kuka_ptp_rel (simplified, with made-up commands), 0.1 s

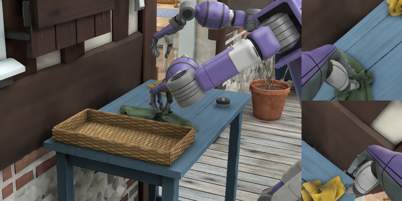R joints 95 50 -60 81 60 -64 22, 649 -295 933, 0 0 -100, 100 10 0, 27, tips 15 26 124, 21 68 125, 4 68 125, -13 69 122. L joints 82 30 -80 108 22 -75 69, 508 22 799, 2 0 -100, -99 16 -2, 4, tips 15 -30 125, 21 -49 125, 4 -50 126, -13 -48 122. Torso joints 405. Base. Camera -189 1675 1450, 39 -86 -32, -91 -41 1

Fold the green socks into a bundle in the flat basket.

R: GRIP(26.6)
L: PTP_REL {A1 0.18, A2 0.16, A3 0.19, A4 0.47, A5 0.28, A6 -0.40, A7 -0.07}
L: GRIP(0.0)
